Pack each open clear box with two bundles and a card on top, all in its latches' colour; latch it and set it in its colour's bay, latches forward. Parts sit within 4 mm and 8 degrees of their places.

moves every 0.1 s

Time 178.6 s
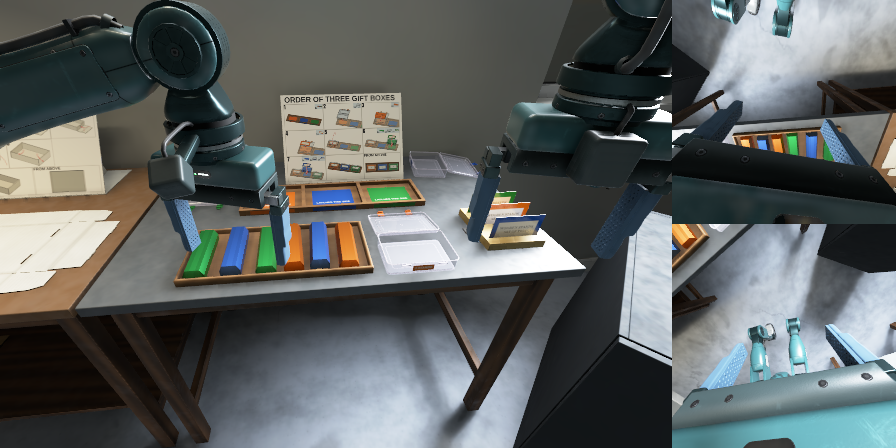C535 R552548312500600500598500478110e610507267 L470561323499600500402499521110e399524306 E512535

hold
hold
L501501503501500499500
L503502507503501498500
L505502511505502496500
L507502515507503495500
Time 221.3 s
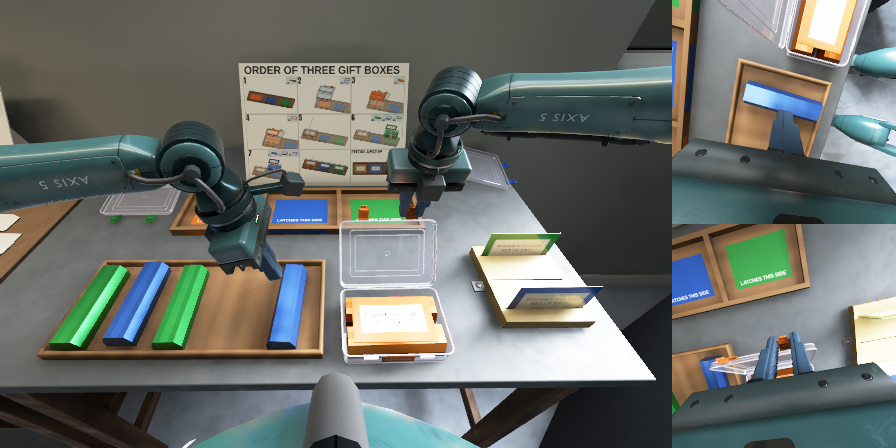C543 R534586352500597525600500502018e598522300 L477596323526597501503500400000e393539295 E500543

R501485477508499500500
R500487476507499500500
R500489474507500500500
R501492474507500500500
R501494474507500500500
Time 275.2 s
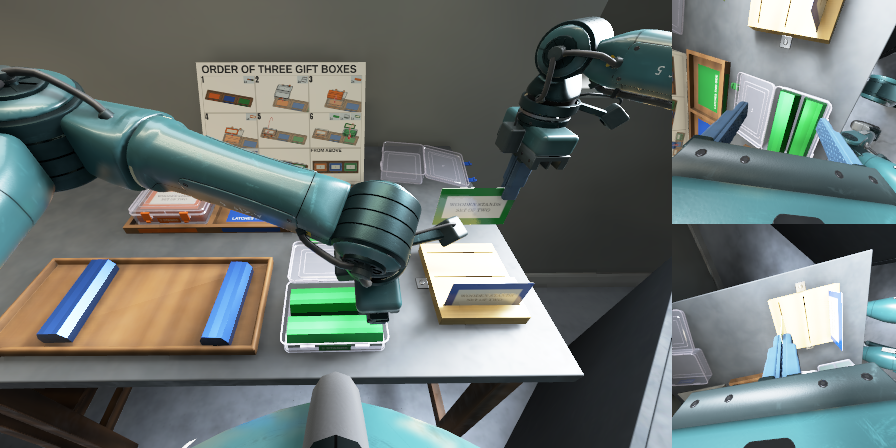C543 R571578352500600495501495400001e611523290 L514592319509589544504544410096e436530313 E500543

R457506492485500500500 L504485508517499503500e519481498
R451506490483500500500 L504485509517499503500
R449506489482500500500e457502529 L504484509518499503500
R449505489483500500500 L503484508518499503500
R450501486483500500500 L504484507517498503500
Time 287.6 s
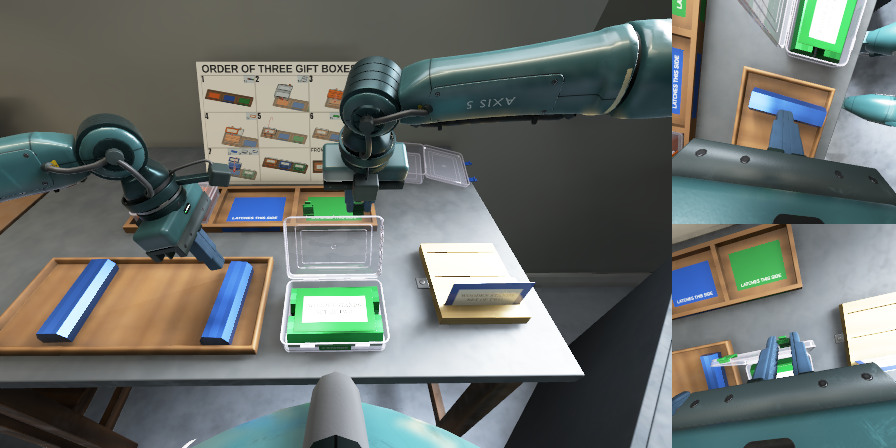C543 R511581348500594534600500501018e580515307 L453595327526597501502500400000e380538281 E500543

R500491474507500500500
R501494473507500500500
R501496473507500500500
R501499472506500500500
R500501472504500500500e499492497
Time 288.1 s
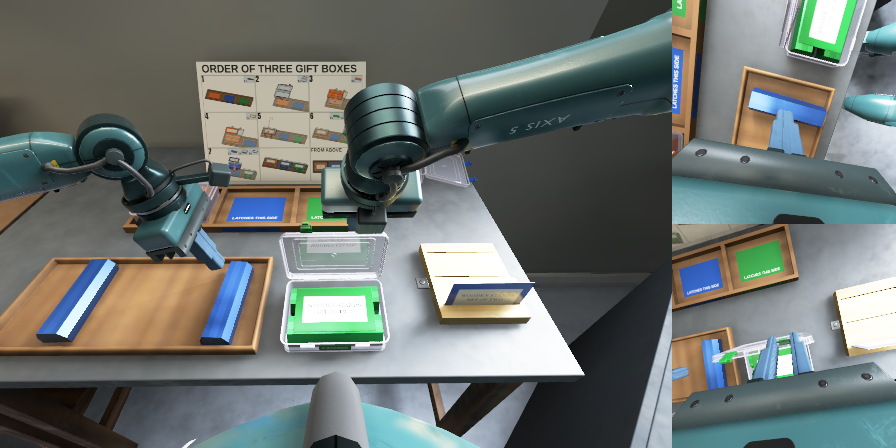C543 R511578334500588547600500501018e583510303 L453595327526597501502500400000e380538281 E500543

R500504470500500500500e498493498
R500508467496500500500e498498500
R500513465492500500500e498502502
R501518463488499500500
R501525464485500499500
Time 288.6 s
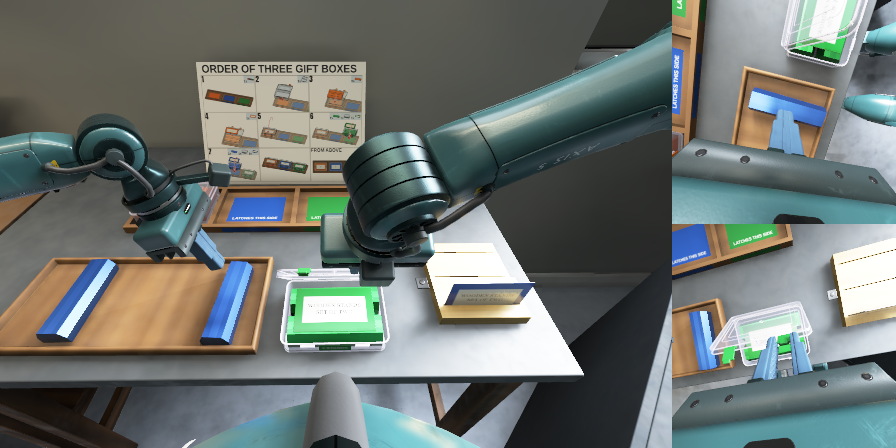C543 R511583316499592539600500501018e582509304 L453595327526597501502500400000e380538281 E500543

R500532465482500499500
R500535472482500500500
R500535479483500500500
R500531485486500500500
R500527490489500500500
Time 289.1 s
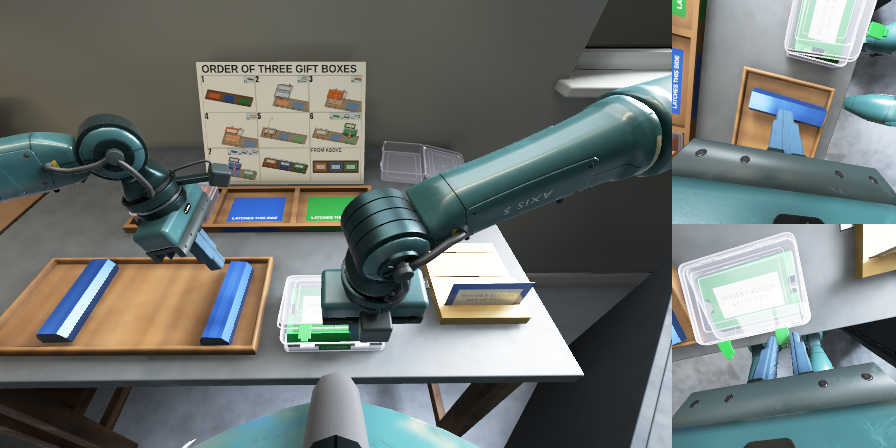C543 R511600302500600510600500501018e581522308 L453595327526597501502500400000e380538281 E500543

R500524494492500500500e499515504
R501520496494500500512
R500512497
R500504499
hold
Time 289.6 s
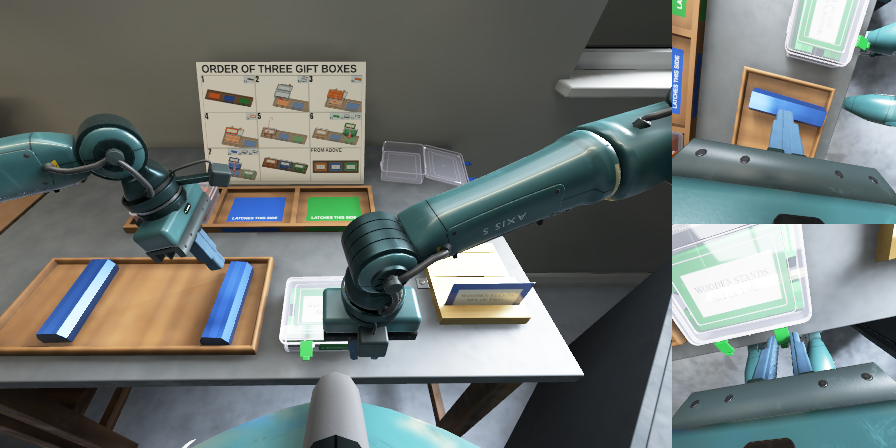C543 R511609300500600500600500501018e580527310 L453595327526597501502500400000e380538281 E500543

hold
hold
hold
hold
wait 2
R494489498500500500540 L515502504
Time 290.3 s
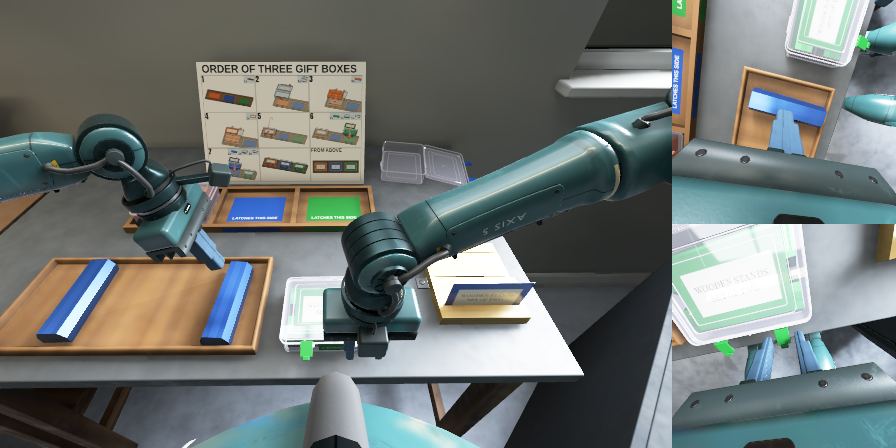C543 R511609300500600500600500501030e580528310 L453595327526597501502500400000e380538281 E500543

R487479497500500500540 L531505508e519497524
R477484496500500500540 L543507510
R472495494 L547507512
R480500495 L549507512
L550507513500500499500
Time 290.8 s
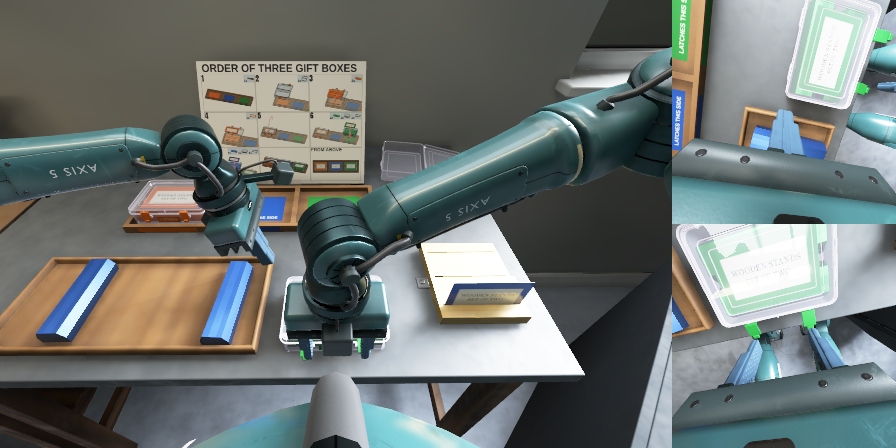C543 R501603298500600500600500501070e571525312 L475599333525597501502500400000e395538297 E500543

L551507513
L549507512
L541506510500500500500
L532505508
L517503505
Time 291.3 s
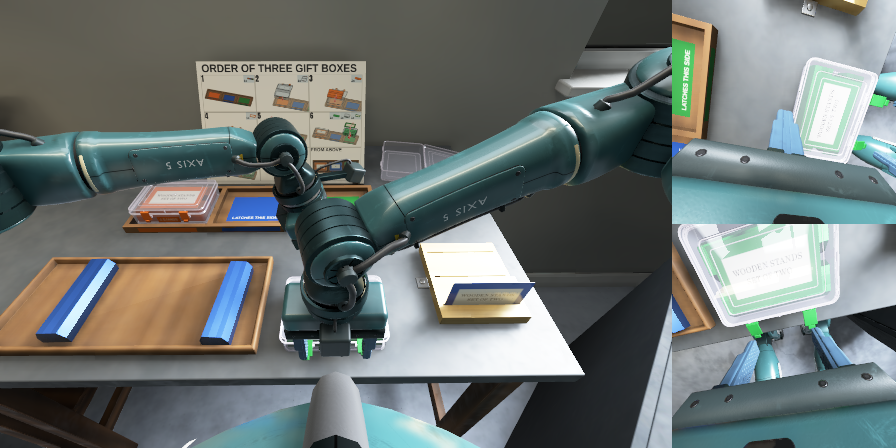C543 R501603298500600500600500501074e570525312 L498602339526597500502500400000e415541309 E500543

L505501502
hold
hold
R500511500 L500509499
R499520500 L500518498
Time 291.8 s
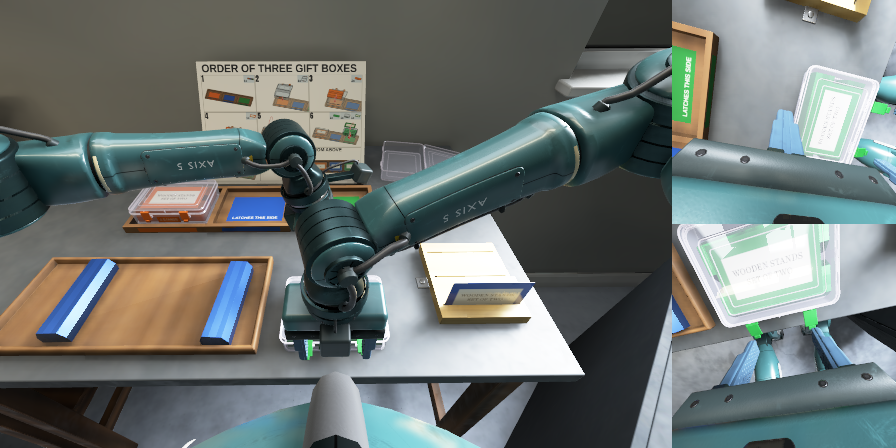C543 R501603298500600500600500501074e570526312 L499603340526597501502500400000e417542309 E500543

R499520501 L500524497
R500515503 L500523497e501507500
R500511504 L500518496
R500508505 L500511496
R500505505 L500507495
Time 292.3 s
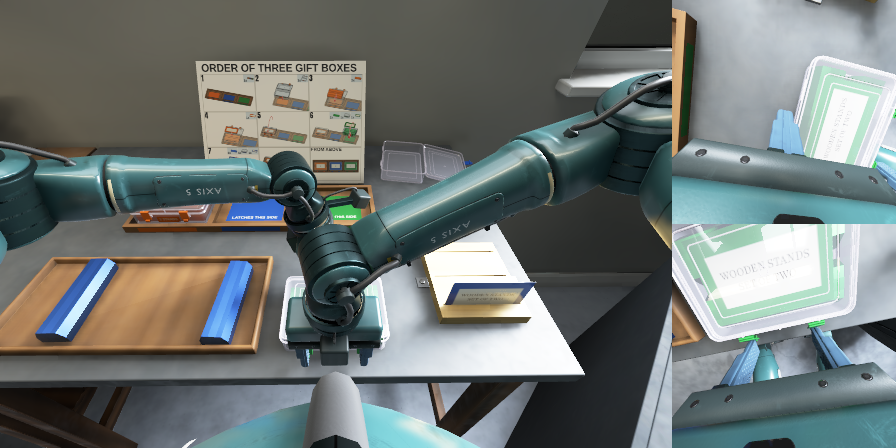C543 R501612299500600500600500501074e569531313 L499614337526597501502500400000e417546309 E500543

R500504505 L500505494
R500503504 L500502494
L500500495499499500500
R500500502501500500500e498496500 L500500495
R500500504 L500500494498500500500
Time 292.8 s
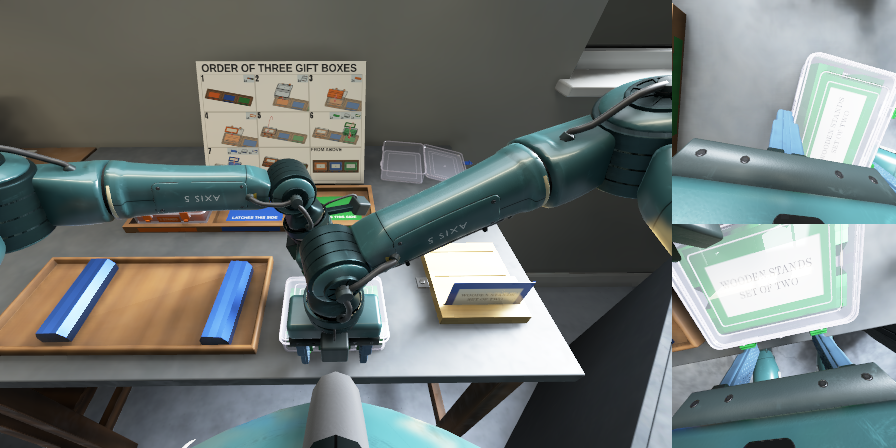C543 R501613300500600500600500501074e569531313 L499615335526597501503500400000e416546309 E500543

R500500506502500500500 L501500492
R500500508 L501501491498501500500
R500500509
hold
hold
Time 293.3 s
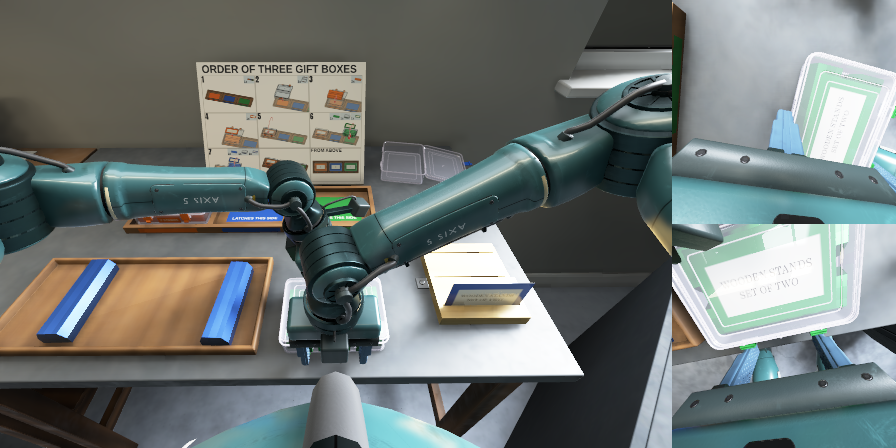C543 R500614300500600500600500502074e568531313 L499615335526597501503500400000e416546309 E500543

R500494509 L502494491
R500486510 L502487492
R500477514503501500500 L501478496
R499474521 L501475503497501500500
R499481535 L501482517
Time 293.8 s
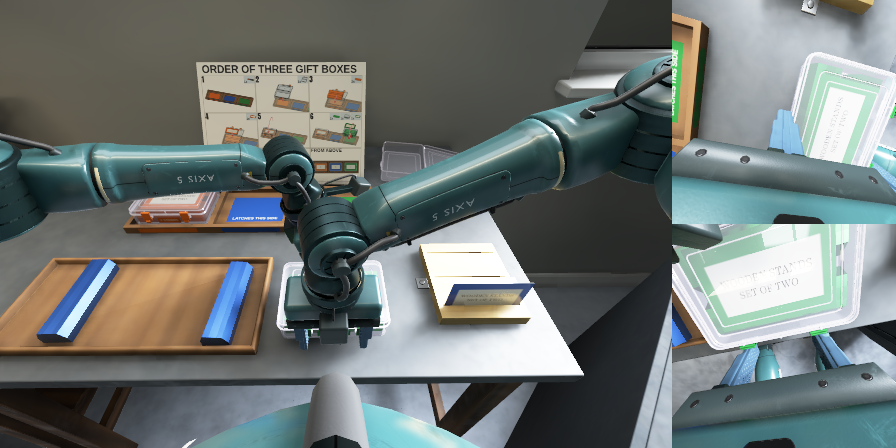C543 R500605304500600501600500502074e570527312 L499606339526597501503500400000e416543309 E500543

R498490548 L500492530497502499500
R498497553502502500500 L501498535
R497498554 L501500536
R498498554503502501500 L501500536497502500500
R498498554 L501500535
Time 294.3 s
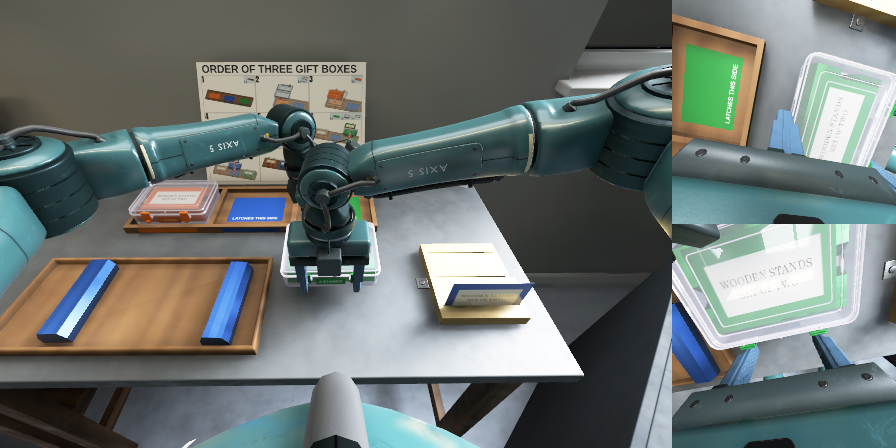C543 R499604325501600500600499501074e569529313 L498605360526597500502499400000e426544312 E500543

R498499549 L502501531
R499498543503502500500 L502501525498502499500
R500498529 L503500511
R501498517
hold
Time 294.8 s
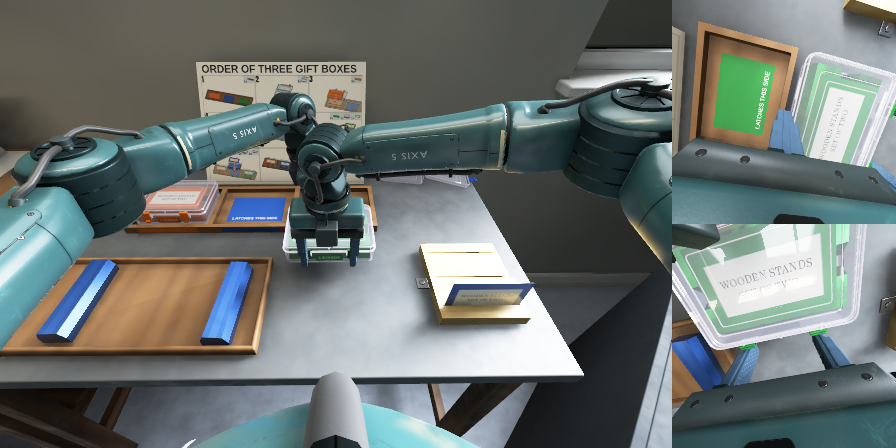C543 R498604339501600500600499500074e566532313 L497605373526597500501500400000e438545313 E500543

hold
hold
B501500500
B502500500
B503500500
B504500500
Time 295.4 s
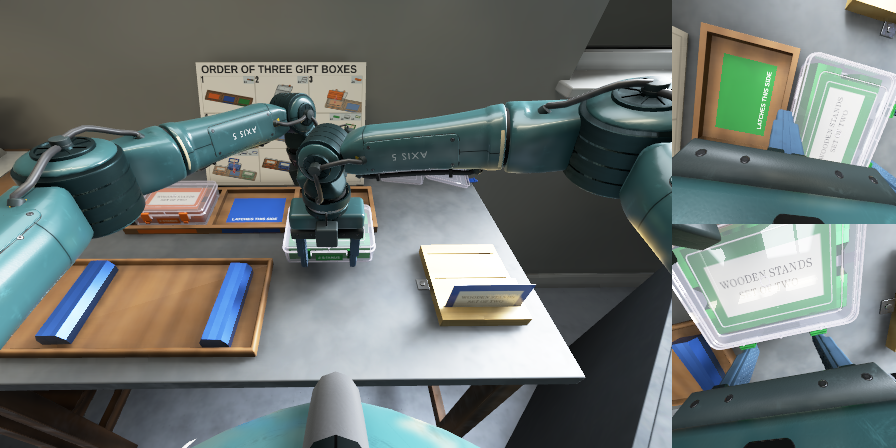C543 R498604339501600500600499500074e566532313 L497605373526597501501500400000e437545313 E500543

B505500500
B506499500
B507499500
B508499500
B508499500
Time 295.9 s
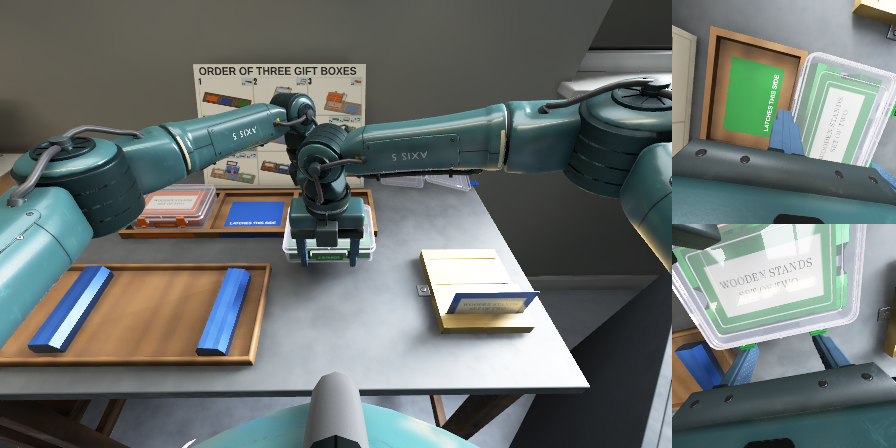C543 R498604339501600500600499500074e566532313 L497605373526597501501501400000e437545313 E500543

R501498510 B509499500
B509499500
B510499500
B510499500
B511499500
